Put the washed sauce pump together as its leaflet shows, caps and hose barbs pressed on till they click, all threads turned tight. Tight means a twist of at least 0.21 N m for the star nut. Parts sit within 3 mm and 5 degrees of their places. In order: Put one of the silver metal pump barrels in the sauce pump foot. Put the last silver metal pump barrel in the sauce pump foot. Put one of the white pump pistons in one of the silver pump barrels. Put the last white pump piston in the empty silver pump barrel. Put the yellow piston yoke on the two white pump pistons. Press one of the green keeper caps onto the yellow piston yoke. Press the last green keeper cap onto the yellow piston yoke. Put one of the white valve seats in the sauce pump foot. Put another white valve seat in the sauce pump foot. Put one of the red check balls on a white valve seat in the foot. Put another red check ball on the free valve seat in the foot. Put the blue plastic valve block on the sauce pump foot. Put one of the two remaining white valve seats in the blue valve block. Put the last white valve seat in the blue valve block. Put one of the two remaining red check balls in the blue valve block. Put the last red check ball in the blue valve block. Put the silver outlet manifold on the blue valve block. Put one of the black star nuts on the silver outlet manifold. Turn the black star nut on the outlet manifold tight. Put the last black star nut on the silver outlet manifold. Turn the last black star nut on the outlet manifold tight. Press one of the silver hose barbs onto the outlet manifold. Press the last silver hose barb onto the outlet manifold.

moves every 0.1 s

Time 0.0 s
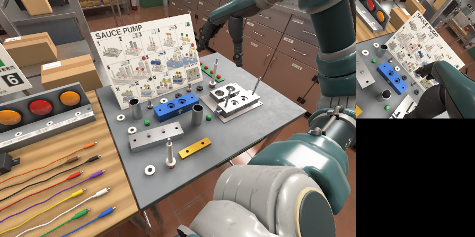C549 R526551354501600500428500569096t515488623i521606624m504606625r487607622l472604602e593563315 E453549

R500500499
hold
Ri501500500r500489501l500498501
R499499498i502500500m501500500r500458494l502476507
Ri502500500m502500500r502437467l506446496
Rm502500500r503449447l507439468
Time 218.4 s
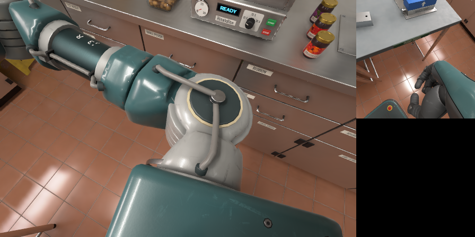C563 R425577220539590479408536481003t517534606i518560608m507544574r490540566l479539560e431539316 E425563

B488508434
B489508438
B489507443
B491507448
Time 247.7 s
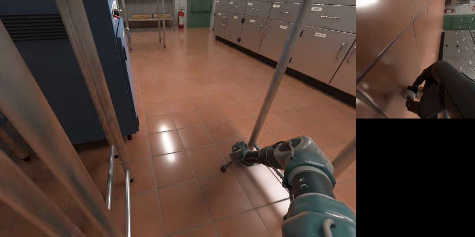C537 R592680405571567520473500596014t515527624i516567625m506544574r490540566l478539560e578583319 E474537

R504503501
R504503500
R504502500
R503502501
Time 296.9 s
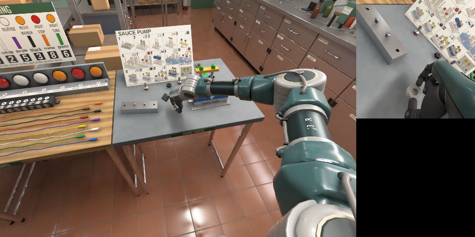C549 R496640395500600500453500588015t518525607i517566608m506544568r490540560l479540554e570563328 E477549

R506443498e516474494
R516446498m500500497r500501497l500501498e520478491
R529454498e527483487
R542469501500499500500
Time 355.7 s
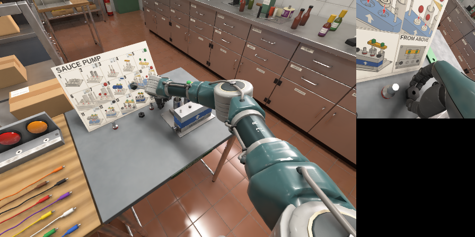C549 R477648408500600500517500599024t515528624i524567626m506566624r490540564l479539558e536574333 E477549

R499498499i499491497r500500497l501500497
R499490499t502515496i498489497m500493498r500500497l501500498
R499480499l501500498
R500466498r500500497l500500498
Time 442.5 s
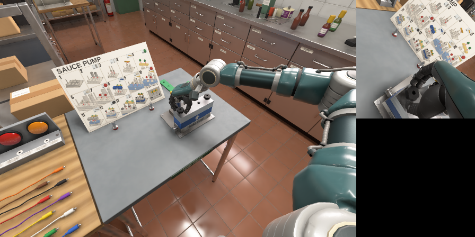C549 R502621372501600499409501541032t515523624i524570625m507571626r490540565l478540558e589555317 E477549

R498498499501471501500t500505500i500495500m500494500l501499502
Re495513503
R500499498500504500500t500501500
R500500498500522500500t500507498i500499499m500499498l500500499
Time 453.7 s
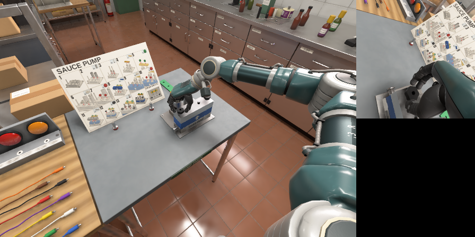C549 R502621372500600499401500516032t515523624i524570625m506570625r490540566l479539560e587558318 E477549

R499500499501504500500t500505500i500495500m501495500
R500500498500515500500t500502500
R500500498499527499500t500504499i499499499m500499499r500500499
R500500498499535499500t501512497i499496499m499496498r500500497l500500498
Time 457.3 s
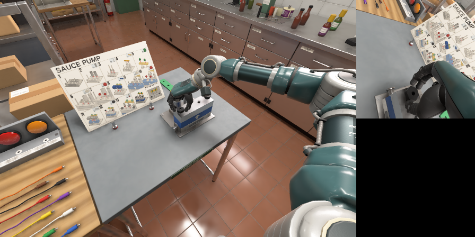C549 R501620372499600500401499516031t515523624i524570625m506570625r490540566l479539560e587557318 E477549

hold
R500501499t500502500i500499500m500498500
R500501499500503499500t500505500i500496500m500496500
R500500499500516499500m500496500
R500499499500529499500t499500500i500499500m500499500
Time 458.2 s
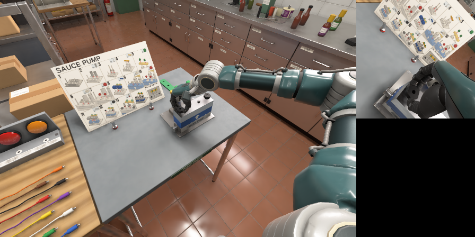C549 R502621372500600499427501568022t514529623i524567625m506565624r490540563l479539557e590555316 E477549

R499500498500543499500t504523493i498488497r500500497l501500497
R499500499500548499500t505525491i498486496m499489496e485527509
R499500499500542500500t506533486i497482494m499485494r500500497l500500498
R500500499500530500500t507535485l500500498
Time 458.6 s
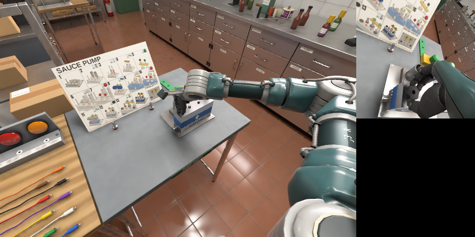C549 R502621372499600500477500597021t514529624i524566625m506564624r490540560l479539554e586563319 E477549

R499500499500521499500t507536484i498481494m500485494r500501497
R499500499500519499500i498481494l500501498
R499500499499519499500t506535485i498482494
R499500499499519499500t506533486i497483494m499487494r499501499
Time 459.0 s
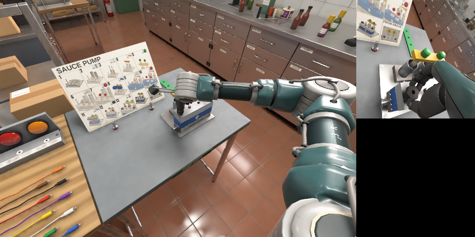C549 R502621372500600501502499600021t514529624i524565625m506563624r491541557l479540552e581564322 E477549

R499501499499519499500t507531488i497485495m499488495l500501499
R499501499499519499500t507530489r499501499
R499501499499518499500t507529490i497486496m500489496r500501499l500501499
R499501499499518500500t507528490r500502499
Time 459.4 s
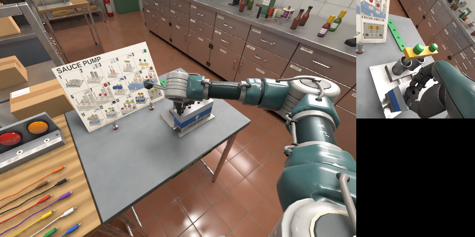C549 R502621372500600500530500595021t513528624i524565625m506564624r490542556l478541551e575566326 E477549

R500501499499519500500i498487496m500490496
R500501499499519499500t508527490
R499501498499519499500t508526491i498488496
R499501498499519499500m499491496
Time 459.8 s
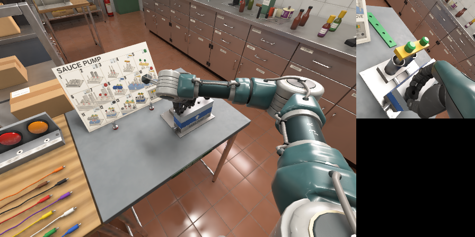C549 R502621372500600500551500586021t513528624i524565625m507564624r490543556l478542551e569568328 E477549

R499502499499519499500
R500502498499519499500e485503505
R500502498499519500500e484497506
R500502498499519500500t510527490m500490496e485493506
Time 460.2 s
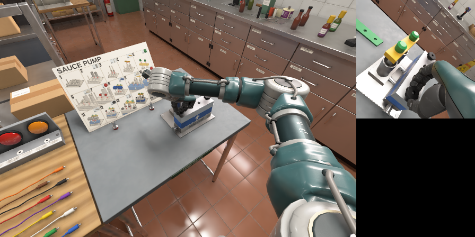C549 R502621372500600501573500568021t512528624i523565625m506564624r490543556l478542551e563569330 E477549

R500501498499515499500
R500501498498510499500t511528490i498487496m500489496e492497503
R500502498498508500500
R500502498499507500500e495497502
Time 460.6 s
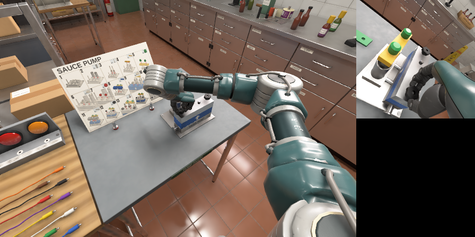C549 R502621372500600500582500557021t512528624i524565625m506564624r490543556l478542551e560567332 E477549

R500502498499507500500
R499501498499507499500e495495502
Rt513528490m499489496
hold
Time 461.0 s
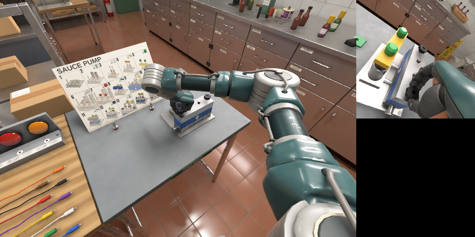C549 R502621372500600501587499549021t512528624i524565625m507564625r490543556l478542551e558565332 E477549

hold
R500499499500500500500
hold
hold
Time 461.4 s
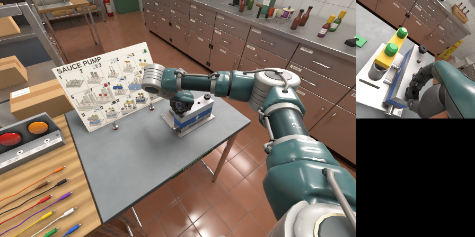C549 R502621372500600501587499550021t512528624i524565625m506564625r490543556l478542551e558565332 E477549

Rt514527490
R500499499500500500500
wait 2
R499499499
Rt511521493i498490497m499492497
Rt504507498i499497499m500497499
Rt500499500i500501500m500501500
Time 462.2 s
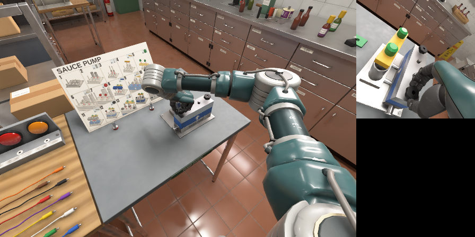C549 R502621372500600501586499550022t513528624i524565625m506564625r490543556l478542551e558565332 E477549

Rt500499500i500501500
Rt501499500i500502500m500502500
Rt501498500i500502500m500502500
Rt502494500i500506500m500506500r500499501l500499501
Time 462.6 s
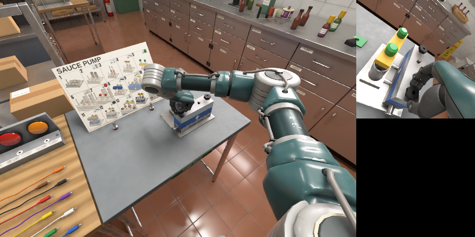C549 R502621372500600501587499550028t512525624i524568625m506567625r490543556l478542551e558565332 E477549

Rt502493500i500506500m500507500r500499502
Rt502495500r500498506l501498505
Rt501499500r500499504l501499504
R500499498r500497504
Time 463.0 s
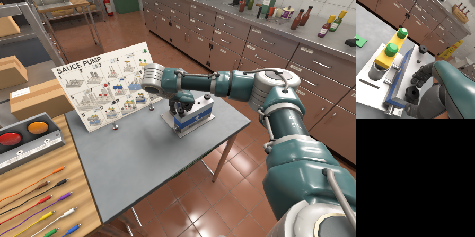C549 R502621372500600501587499550039t514519624i524574625m506574625r490541561l479540555e558565332 E477549

R499492498499501500500r500499505l500500502e500492501
R497484499499500500500t501503500i500498500m500498500l500499504e497481503
R489478501500494500500t501505500i500496500m500496500e494472504
R482479503500488500500i500496500e491470504
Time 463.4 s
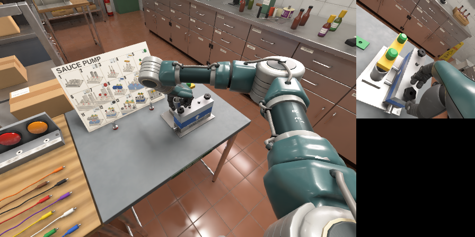C549 R499614372500600500584500554033t515523624i524571625m506571625r490540565l478539559e557558333 E477549

R477487504500483500500t500501500i499500500m501500500r500500501
R475498505500482501500t500508498i499497499m500497499r500500499l501501499
R475508505500481501500t500501500i500498500m500498500r500500501l501500500
R475511506500481500500t500504500i500498500r500501500
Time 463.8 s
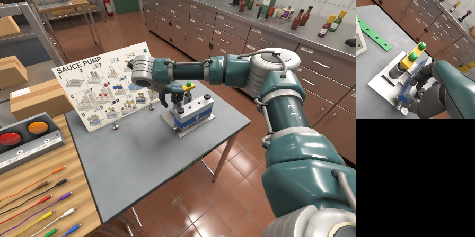C549 R490615375500600499568500573026t515527623i524568625m506568625r490540566l479539559e553554334 E477549

R476512506501481500500t501511498i500494499m500494499r500501498l500500499e490497502
R476512507501481501500t500500501i500500501m500499500r499500500l500500501
R478511510501481501500t500495501i500501501m500501501r500500501l500500501
R481513512500481501500
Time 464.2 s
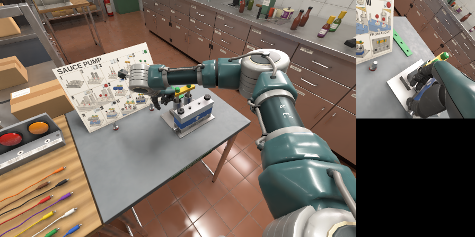C549 R481621379500600500546500589025t515528624i524568626m506567625r490540566l479539560e549555335 E477549

R483512514501481501500i500501500
R483511515501481501500
R484511516501481501500
R485511517501481500500
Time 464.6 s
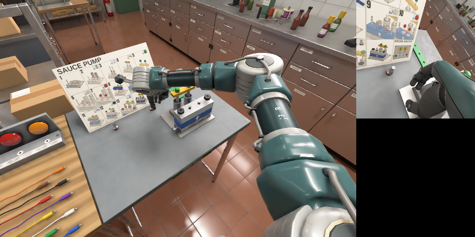C549 R474626386500600500521500598028t515525624i524568626m506568626r490541566l479539560e547557335 E477549

R486512518501481500500
R487511519501481501500
R488512520501481501500
R489512521501481501500
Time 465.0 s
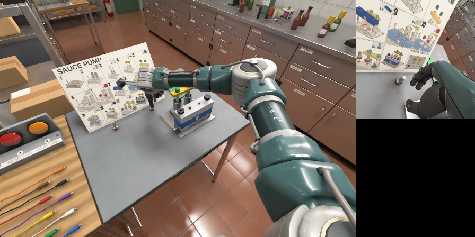C549 R469631394501600500494500600028t515525624i524568626m506568626r490541566l479539560e545561335 E477549

R489511521500482501500
R490511520500483501500
R492509517501485501500
R493507514501488501500
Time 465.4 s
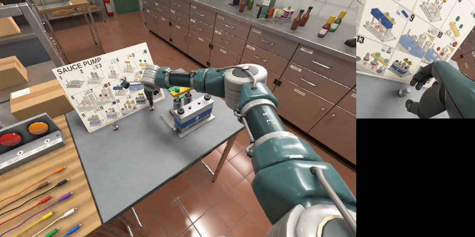C549 R466635401501600500473501596028t515525624i524568626m506568626r490541566l479539560e541564335 E477549

R496504510501491501500
R497503506501494501500
R498501502
hold
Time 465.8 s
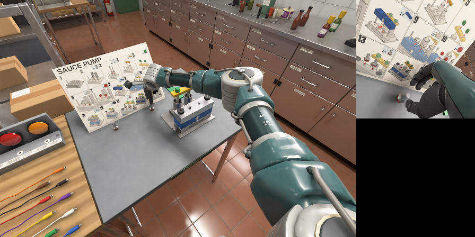C549 R464636405500600500464500593028t515525624i524568626m506568626r490541566l479539560e540566335 E477549

R499499498500500500500
hold
hold
R501506500t500504499i500498499m500498499r500500499
R502512501t500508499i500496499m500496499r500500497l500501498
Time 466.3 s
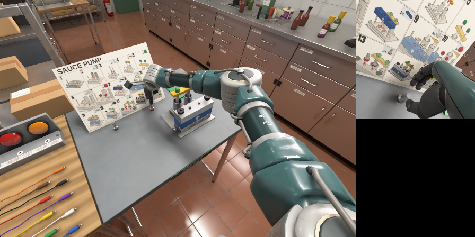C549 R464638405500600500464500593025t515527624i523567625m506567625r490541566l479539560e539566335 E477549

R501517500t500502500i500499500m500499500r500499500l500500499e494508499
R500517500t500504499i500498500m500498499r500500499l500500499e493507499
R500515499t500496501i500501501m500502501r500500502l500500501
R500511498r500500501
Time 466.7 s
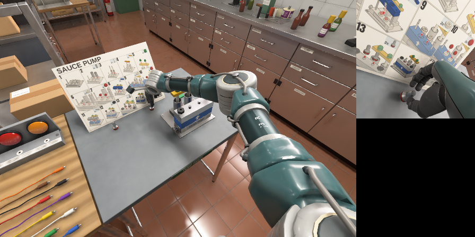C549 R465644406500600500464500593022t515529624i524566625m506566625r490540566l478539559e537569334 E477549

R500506498i500501500
hold
hold
Rt500504500i500497500m500496500
Rt500506500i500496500m500494500
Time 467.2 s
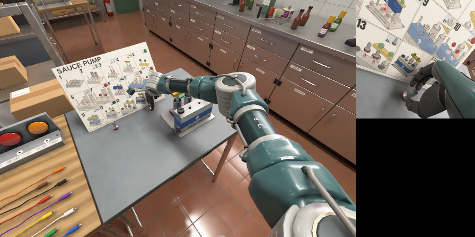C549 R465645406500600500464500593024t515527625i524566625m506566626r490540566l478539559e537570334 E477549

Ri500496500m500494499
Rt500505500i500495500m500494500
Rt500505500i500496500m500494500
Rt500505500i500495500m500495500
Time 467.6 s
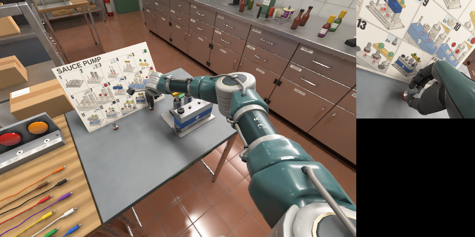C549 R465645406500600500464500593010t515534625i524560625m506558626r490540566l478539559e537570334 E477549

Rt500501500i500495500m500494500
Ri500500499m500494500
Rt500505498i500498499m500499499
Rt501511497i499497499m500499498r500500499l501500499
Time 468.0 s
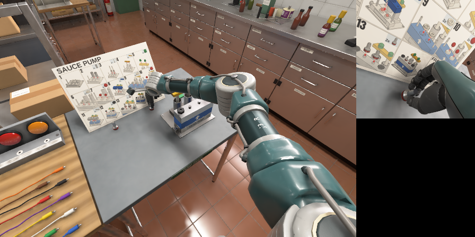C549 R465645406500600500464500593008t515533625i524559625m506553626r490540566l478539559e537570334 E477549

R499498498t501512497r500500497l501500497
R499489498t500509498i499495499
R500478498i499494498m500497498r500500497
R500463499m500496498r500500497l500500498
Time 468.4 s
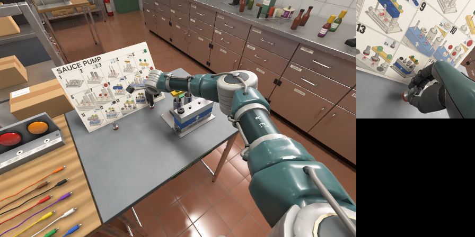C549 R465643406500600500464500593006t515537625i524560626m506555625r490540563l479539557e538568334 E477549

R499453498t501507498r500500497l500500498
R499444499t501509497r500500497l500501498e506474503
R500441498t501510497i499494498r500500497l501501498e506470502
R505440497499499500500t502511496m499496498l500501498e511471501
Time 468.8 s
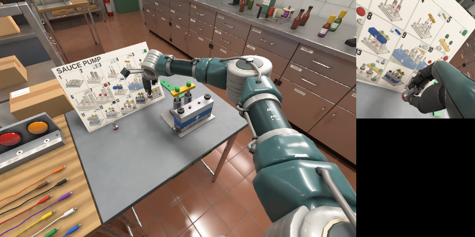C549 R465621406500600500465500594005t515536625i524559626m507555625r490540560l479540554e542557335 E477549

R511443494i498493498r500501498l500501498e515475499
R524450491e527478496
R536459489t501509497i498492497r499501498l500501498e537483493
R547472486501500500500e547490489
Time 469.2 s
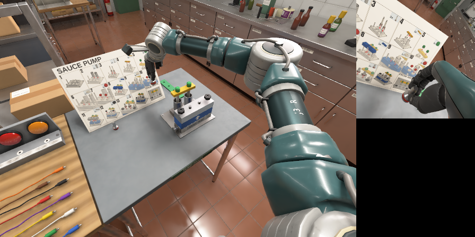C549 R474601403500600500464500593004t515538624i524560626m506554624r490541557l478541552e553548334 E477549

R553484484e551495485
R556493483r500502499e552498481
R556497483
R555501483
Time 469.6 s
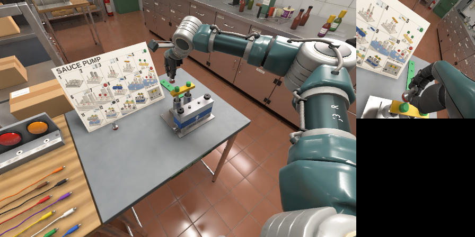C549 R496597397500600500464499593004t515537624i524559626m506554624r490542556l478542551e574546326 E477549

R555502484
R553508484
R548515486500500499500
R536523489
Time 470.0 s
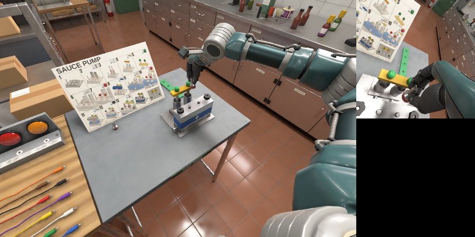C549 R515599392499600500464500593004t515537624i524559626m506554624r490543556l478542551e591550315 E477549

R523526493
R510523496
R504517497e501500498
R500509498i498491497m500498499e501498499
